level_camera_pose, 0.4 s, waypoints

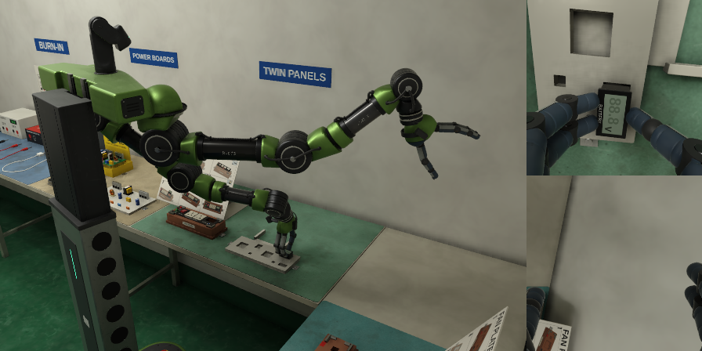R 499 464 1159, 81 58 -11, 58 -81 -8, 126, tips 0 -75 146, 12 73 146, -12 74 147. L 64 969 1483, -2 100 -3, 57 3 82, 24, tips 0 19 144, 12 -22 146, -12 -21 146. Base. Camera 1831, -1 41 91, 100 2 0
R625616540581558489558419492126t500500500i500500500m500500500 L516742621498600497557503582024t500500500i500500500m500500500 B500500500

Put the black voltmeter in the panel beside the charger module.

L511725624512599496557496582009t500488495i500512497m500512497
